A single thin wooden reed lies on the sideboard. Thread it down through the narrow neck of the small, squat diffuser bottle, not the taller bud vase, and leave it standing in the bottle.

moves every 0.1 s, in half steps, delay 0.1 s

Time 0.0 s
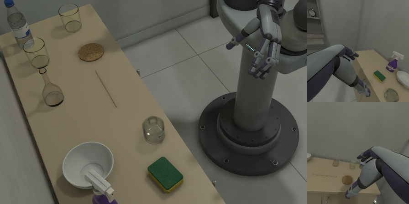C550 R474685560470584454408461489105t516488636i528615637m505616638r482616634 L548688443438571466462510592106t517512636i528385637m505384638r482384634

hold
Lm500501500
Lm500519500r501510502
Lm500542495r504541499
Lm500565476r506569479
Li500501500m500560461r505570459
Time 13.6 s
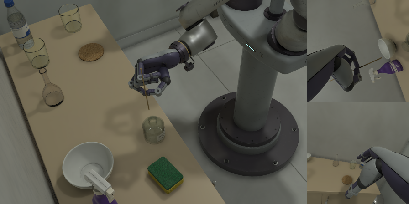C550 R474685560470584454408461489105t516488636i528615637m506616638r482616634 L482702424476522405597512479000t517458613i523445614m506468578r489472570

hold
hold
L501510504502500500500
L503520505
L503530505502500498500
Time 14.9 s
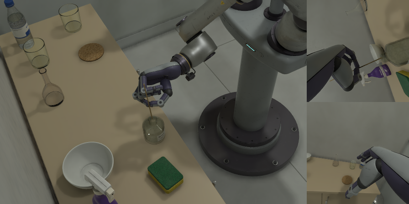C550 R474685560470584454408461489105t516488636i528615637m505616638r482616634 L482718427477527406597512479000t517458613i523445614m505468578r489472570

L501540508
L503542507
L503544507
L501540508
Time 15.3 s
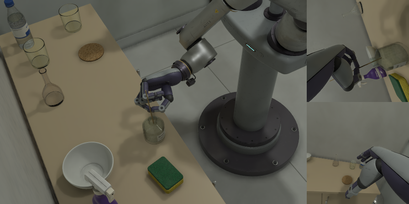C550 R474685560470584454408461489105t516488636i528615637m506616638r482616634 L483727429477527406597512479000t517458613i523445614m506468578r489472570

L501532506
L501522504
L500516502
hold
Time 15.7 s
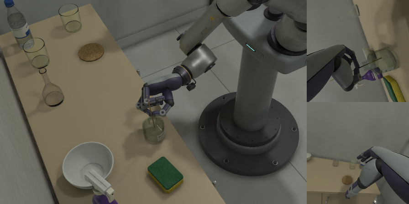C550 R474685560470584454408461489105t516488636i528615637m506616638r482616634 L483733430477527406597512479000t517458613i523445614m506468578r489472570

L500502500
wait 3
Lt501498499i500503498
Lt501500500i500501500
Lt500501500i500499500
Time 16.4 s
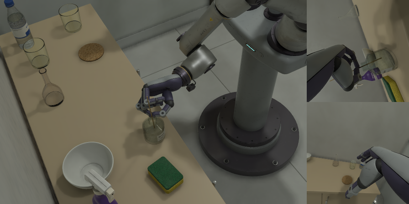C550 R474685560470584454408461489105t516488636i528615637m506616638r482616634 L483734430477527406597512479000t517458613i523445614m506468578r489472570

Lt500502500i500497500m500500501r500500501
Lt499507500i501490500m500499509r500499509
Lt500511500i502485500m500498510r500499510
Lt500515502i502482500m500498510r500498510
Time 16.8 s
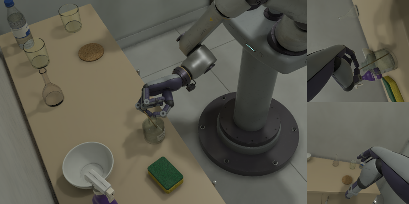C550 R474685560470584454408461489105t516488636i528615637m505616638r482616634 L483734430477527406597512479000t517461613i524442614m505468580r489472572

Lt500517505i502482500m500497510r500498510
Lt500512505i501486503m500497509
Lt500507502i501491503m500498508r500499505
Lt500502500r500499502
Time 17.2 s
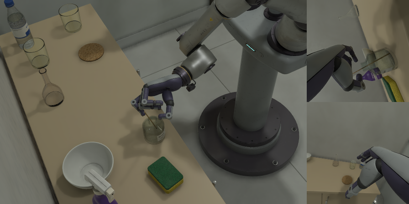C550 R474685560470584454408461489105t516488636i528615637m505616638r482616634 L483734430477527406597512479021t517479617i526420615m505465594r489470586

hold
L503498507
L505496517r500500501
L508490528
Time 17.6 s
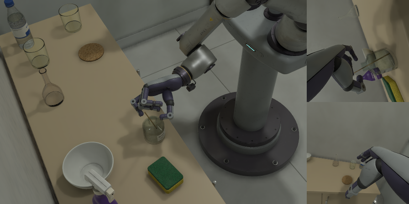C550 R474685560470584454408461489105t516488636i528615637m506616638r482616634 L483734430477527406597512479025t517481617i526416617m505464598r489469588

L508486538
L512480549
L515476559
L516470563
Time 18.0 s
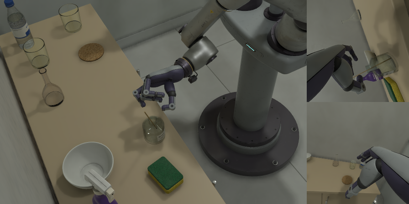C550 R474685560470584454408461489105t516488636i528615637m506616638r482616634 L486730440477527407597512479025t517481617i526416617m506464598r489469588

L516468563
L515468557
L512472551
L508476540
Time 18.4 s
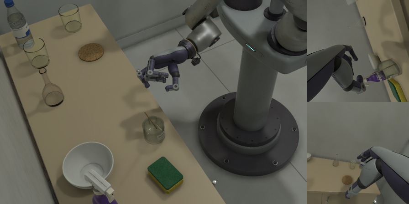C550 R474685560470584454408461489105t516488636i528615637m506616638r482616634 L489724453476527407597512479025t517481617i526416617m506464598r489469588

L507482530
L505488519
hold
hold
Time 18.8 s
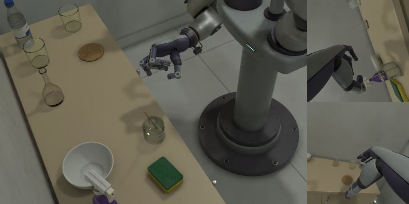C550 R474685560470584454408461489105t516488636i528615637m505616638r482616634 L490720459477527407597512479025t517481617i526416617m505464598r489469588

hold
hold
hold
hold
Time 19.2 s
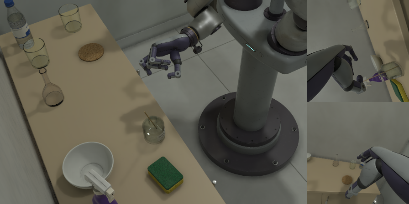C550 R474685560470584454408461489105t516488636i528615637m506616638r482616634 L490720459477527406597512479025t517481617i526416617m506464598r489469588

hold
hold
hold
hold
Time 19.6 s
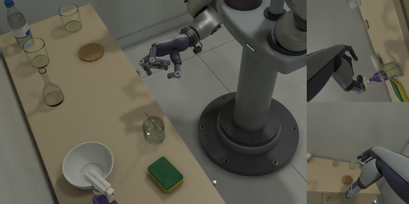C550 R474685560470584454408461489105t516488636i528615637m506616638r482616634 L490720459477527406597512479025t517481617i526416617m505464598r489469588

done
